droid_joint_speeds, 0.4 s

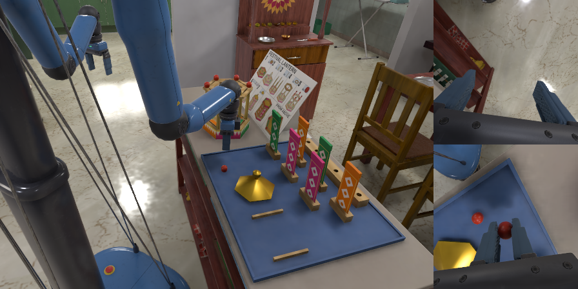R joints 2 3 87 0 -90 62, 456 -231 887, 0 0 -100, 90 43 0, 22. L joints 27 18 96 0 -114 -27, 482 418 1041, 0 0 -100, 0 100 0, 94. Torso joints 842. Base. Camera -376 -631 1535, 72 38 -57, 49 -87 3

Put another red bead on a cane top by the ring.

[-0.06, 0.33, 0.11, 0.00, -0.45, 0.07, 0.82, 0.00, 0.00, 0.00, 0.00, 0.00, 0.00, 0.00, 0.000, 0.000, 0.000, 0.000]
